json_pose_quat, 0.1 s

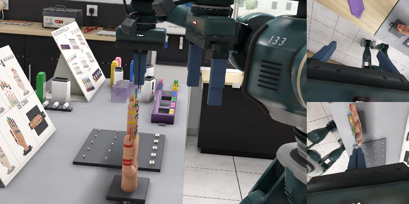R 426 6 267, -2 -1 -100, 96 -27 -1, 1. L 379 341 332, 0 0 -100, 0 -100 0, 110. Base. Camera 619 1072 512, -20 -94 -27, -98 19 7
{"right": {"position": [0.426, 0.006, 0.267], "rotation": [0.000, -0.798, -0.603, 0.010], "gripper": 0.001}, "left": {"position": [0.379, 0.341, 0.332], "rotation": [0.000, 1.000, 0.001, 0.001], "gripper": 0.110}, "base": [0.000, 0.000, 0.000]}

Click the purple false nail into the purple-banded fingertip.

{"right": {"position": [0.429, 0.012, 0.264], "rotation": [0.001, -0.798, -0.603, 0.007], "gripper": 0.000}, "left": {"position": [0.379, 0.340, 0.332]}}
